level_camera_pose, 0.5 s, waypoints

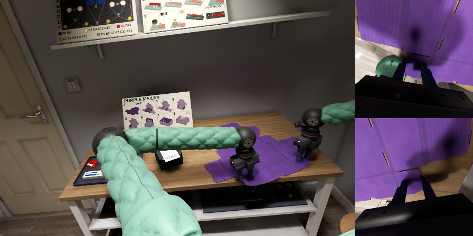R 521 654 745, -7 100 -2, 95 7 31, 37. L 225 654 658, 7 100 2, 95 -7 31, 37. Base. Camera 675, -5 45 89, 99 11 0
R630663436493600498595507531037 L556664414507600502595493531037 B500500500

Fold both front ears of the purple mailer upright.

R627656435480598493593521531035 L560656415520598506593479530035
